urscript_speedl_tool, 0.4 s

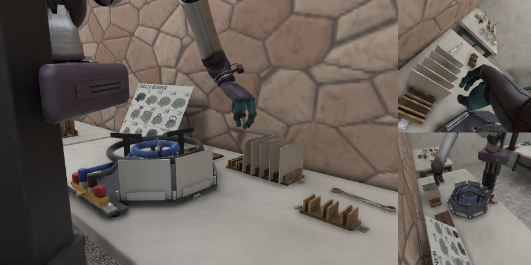R 134 194 992, 0 100 -1, 67 -1 -74, 15, tips 15 31 125, 24 62 125, 6 62 125, -10 40 66, -21 40 59. Base. Camera 1189, 0 22 98, 100 2 0

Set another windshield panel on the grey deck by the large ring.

speedl(in_tool([0.100, -0.009, 0.043, 0.03, -0.01, -0.03]), a=5)
rq_move(213)
set_thumb([0.000, 0.000, 0.000])
set_index([0.000, 0.000, 0.000])
set_middle([0.000, 0.000, 0.000])
set_ring([0.000, 0.000, 0.000])
set_little([0.000, 0.000, 0.000])
set_base([0.000, 0.000, 0.000])
